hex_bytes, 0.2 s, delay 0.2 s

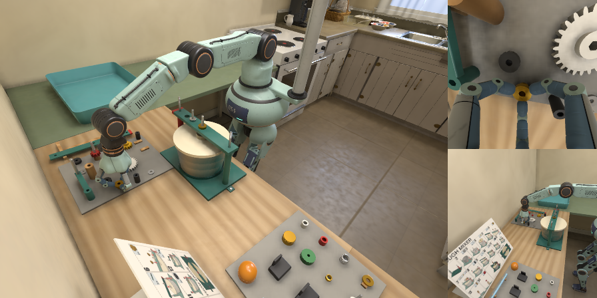R -323 640 529, -8 99 -8, 94 10 34, 25, tips 0 -21 132, 18 10 132, -17 10 132. Base. Camera 661, 5 64 76, 100 -7 0

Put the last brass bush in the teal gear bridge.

8027FE795800800800EFC80080080080E80C80880080080F800800800
